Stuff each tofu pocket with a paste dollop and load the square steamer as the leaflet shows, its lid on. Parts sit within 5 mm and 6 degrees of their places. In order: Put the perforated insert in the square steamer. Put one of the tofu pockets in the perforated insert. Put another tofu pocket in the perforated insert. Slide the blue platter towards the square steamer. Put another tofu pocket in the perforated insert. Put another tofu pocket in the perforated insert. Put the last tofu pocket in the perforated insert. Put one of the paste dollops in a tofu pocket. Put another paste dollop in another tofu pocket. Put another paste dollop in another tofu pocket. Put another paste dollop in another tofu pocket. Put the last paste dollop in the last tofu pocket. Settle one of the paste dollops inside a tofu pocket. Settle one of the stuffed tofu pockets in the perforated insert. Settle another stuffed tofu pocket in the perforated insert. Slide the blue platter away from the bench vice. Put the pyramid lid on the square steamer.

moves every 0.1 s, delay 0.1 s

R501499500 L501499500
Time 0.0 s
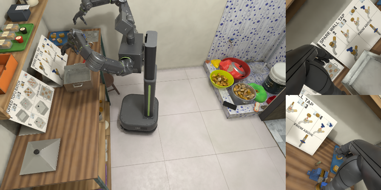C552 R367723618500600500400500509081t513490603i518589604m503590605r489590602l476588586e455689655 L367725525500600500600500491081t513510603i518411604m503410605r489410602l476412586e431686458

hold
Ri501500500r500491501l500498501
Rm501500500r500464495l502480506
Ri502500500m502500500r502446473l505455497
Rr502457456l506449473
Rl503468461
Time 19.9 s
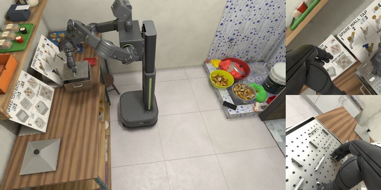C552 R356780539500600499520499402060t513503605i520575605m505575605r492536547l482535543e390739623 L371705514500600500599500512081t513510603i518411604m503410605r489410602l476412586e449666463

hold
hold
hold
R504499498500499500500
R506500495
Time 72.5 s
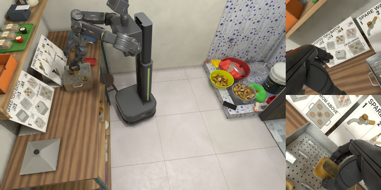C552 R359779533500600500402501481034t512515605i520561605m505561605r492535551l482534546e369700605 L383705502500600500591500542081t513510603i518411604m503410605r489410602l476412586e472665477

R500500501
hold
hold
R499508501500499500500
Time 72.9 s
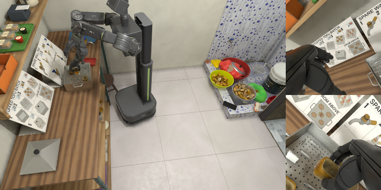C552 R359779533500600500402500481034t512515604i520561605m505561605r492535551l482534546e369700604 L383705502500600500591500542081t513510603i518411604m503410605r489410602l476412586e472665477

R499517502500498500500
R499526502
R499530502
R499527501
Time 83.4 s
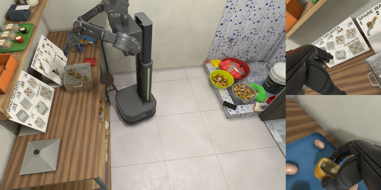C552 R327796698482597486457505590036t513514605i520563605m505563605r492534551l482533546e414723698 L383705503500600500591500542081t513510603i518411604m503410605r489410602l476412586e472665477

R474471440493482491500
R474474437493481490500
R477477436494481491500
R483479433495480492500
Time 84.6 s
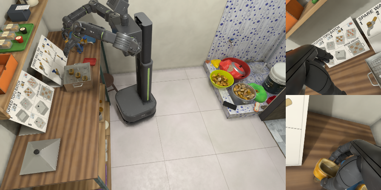C552 R318776633516596475413526543035t513515605i520562606m505561606r491535550l482534545e389717683 L383705503500600500591500542081t513510603i518411604m503410605r489410602l476412586e472665477

R536495436497481507500
R539497438497481507500e489497488
R540497438497482507500e487496487
R541498439496482507500e485495484
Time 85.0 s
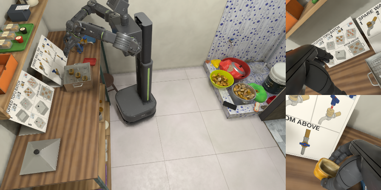C552 R329775612514596476404519521034t513515605i520562606m505562605r491535550l482534545e387717680 L383705503500600500591500542081t513510603i518411604m503410605r489410602l476412586e472665477

R542498439496483507500
R542498439496484506500
R542499439496485506500
R542499440497486506500e474497461
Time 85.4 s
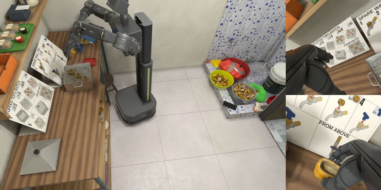C552 R342774591511596476401512501034t513515605i520562606m505562605r491535550l482534545e381715674 L383705503500600500591500542081t513510603i518411604m503410605r489410602l476412586e472665477

R542500440497487505500
R543501441498490505500
R543502441499492504500e474500438
R542505444500495504500e477489430
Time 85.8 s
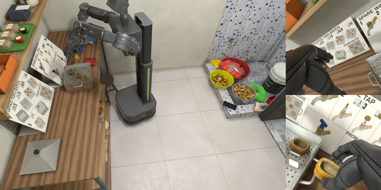C552 R355774571509596475401505486034t513515605i520562606m505562605r491535550l482534545e372715660 L383705503500600500591500542081t513510603i518411604m503410605r489410602l476412586e472665477

R538507450501496504500e483480427
R530510461501497503500e490478437
R522511474e496483451
R512509486500499501500e498490473
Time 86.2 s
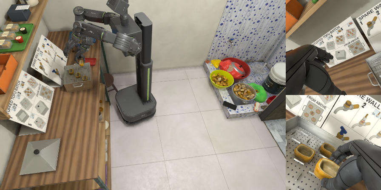C552 R368777554505597476402501481034t513515605i520562606m505562605r491535550l482534545e365710637 L383705502500600500591500542081t513510603i518411604m503410605r489410602l476412586e472665477

hold
R502501500
hold
hold
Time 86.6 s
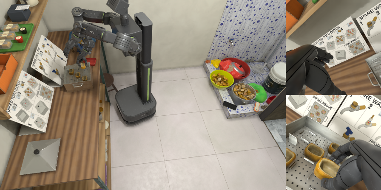C552 R370779550505597476402500480034t513515605i520562606m505562605r491535550l482534545e365708630 L383705502500600500591500542081t513510603i518411604m503410605r489410602l476412586e472665477

hold
hold
hold
R500500502
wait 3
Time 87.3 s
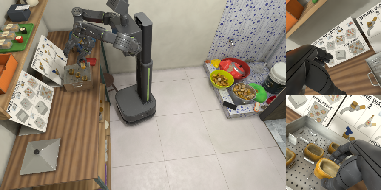C552 R370779550505597476402500480034t513515605i520562606m505562605r491535550l482534545e365708630 L383705502500600500591500542081t513510603i518411604m503410605r489410602l476412586e472665477

hold
R501508501500499500500
R500517502
R500526502
R500530502500499500500e498518495
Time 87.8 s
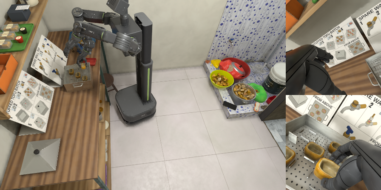C552 R370781551505597476402500480034t513515605i520562606m505562605r491535550l482534545e365710630 L383705502500600500591500542081t513510603i518411604m503410605r489410602l476412586e472665477

R501528502
R501522501t499503500m500498500
R501514501t500501500i500499500m500499500
Rt500499500i500501500m500501500
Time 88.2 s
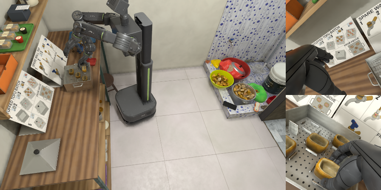C552 R370791551505597477402500479034t513515605i520562606m505562605r491535550l482534545e364715629 L383705502500600500591500542081t513510603i518411604m503410605r489410602l476412586e472665477

Ri500502500m500502500
Rt500498500i500503500m500502500
Rt500498500i500503500m500503500
Rt500494500i500506500m500506500r500500501l500500501
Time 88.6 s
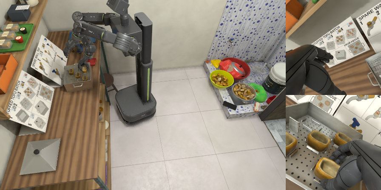C552 R370792551505597477402500479039t513513605i520565606m505564605r491535550l482534545e364717628 L383705502500600500591500542081t513510603i518411604m503410605r489410602l476412586e472665477

Rt500495500r500500502l500500502
Rt500497500r500500503l500499502
Rl500499503
Rl500499503
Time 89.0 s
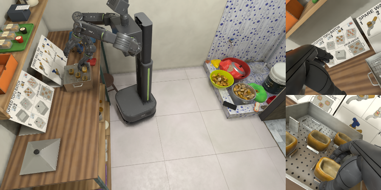C552 R370792551505597477402500479049t513508605i520570606m505569605r491534552l482534547e364717628 L383705502500600500591500542081t513510603i518411604m503410605r489410602l476412586e472665477

Rt500501500r500500502l500499504
Rl500500504
hold
Rr500499501
hold
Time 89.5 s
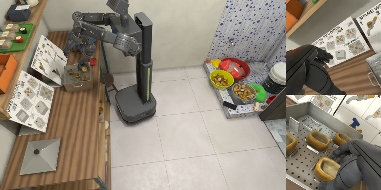C552 R370792551505597477402500479048t513509605i520570606m505569605r491534556l482533552e364717628 L383705502500600500591500542081t513510603i518411604m503410605r489410602l476412586e472665477

hold
R498490503
R496480507t500497500i500503500m500503500l501500500
R488470516500498501500e504477524
R480465526501497502500l500500499
R470466537502495503500l500500499
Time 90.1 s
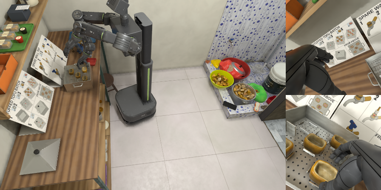C552 R369788553505597477402500479052t513507605i520572606m505571605r491533556l483533552e364713632 L383705502500600500591500542081t513510603i518411604m503410605r489410602l476412586e472665477

R463469544502495503500l500500498
R459474549502494503500
R457479552502494503500e526500566
R456483554503494504500e529510564
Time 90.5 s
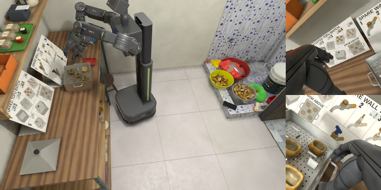C552 R357777566503598479404497473054t513506605i520573606m505572605r492533556l482533550e369706651 L383705503500600500591500542081t513510603i518411604m503410605r489410602l476412586e472665477

R457487555503494504500e531516558
R458489557503493505500e533515552
R460491558502493505500
R464493560502493505500
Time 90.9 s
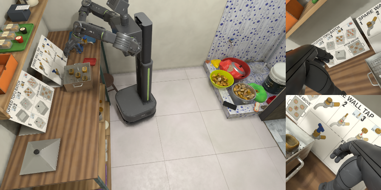C552 R343772584501598482406495466054t513506605i520573606m505572605r492533556l482533550e380710672 L383705503500600500591500542081t513510603i518411604m503410605r489410602l476412586e472665477

R468495563502493505500
R473498565503493505500
R478500567503493505500
R483503569503493505500
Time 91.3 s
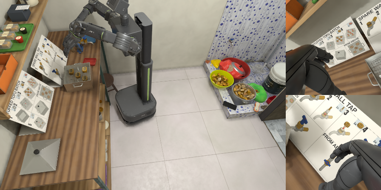C552 R331771604497599483410490458054t513506605i520573606m505572605r492533556l482533550e392715685 L383705503500600500591500542081t513510603i518411604m503410605r489410602l476412586e472665477

R488505570502493505500
R494508570502493505500
R499510570502493505500
R503512570502492505500
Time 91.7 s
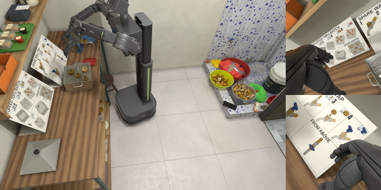C552 R326772627493599485414487450054t513506605i520573606m505572605r492533556l482533550e405722694 L383705503500600500591500542081t513510603i518411604m503410605r489410602l476412586e472665477

R506513570502492504500
R509516569502493504500e534518510
R510518568502493504500e530520507
R510522567502493504500e524520504
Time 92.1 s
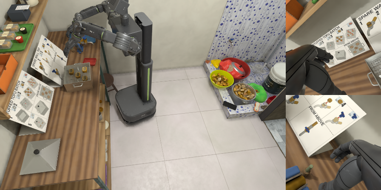C552 R327777651490598486419483443054t513506605i520573606m505572605r492533556l482533550e418727699 L383705503500600500591500542081t513510603i518411604m503410605r489410602l476412586e472665477

R510525564501493504500e516520501
R508530557501494504500
R507534548501495504500
R505533533
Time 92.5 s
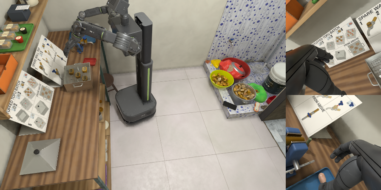C552 R330785672487598485425480437054t513506605i520573606m505572605r492533556l482533550e425734700 L383705503500600500591500542081t513510603i518411604m503410605r489410602l476412586e472665477

R504529520
R503518509501499501500
hold
hold
